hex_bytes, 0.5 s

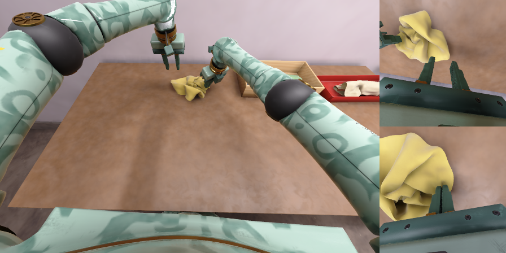R 87 456 536, -19 94 27, 86 3 51, 2. L -71 343 517, 4 99 16, -100 3 7, 33. Base. Camera 478, 0 84 54, 100 0 0

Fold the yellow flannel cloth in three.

89A75741D7F78028FCF96800800800800800800B2A800800800
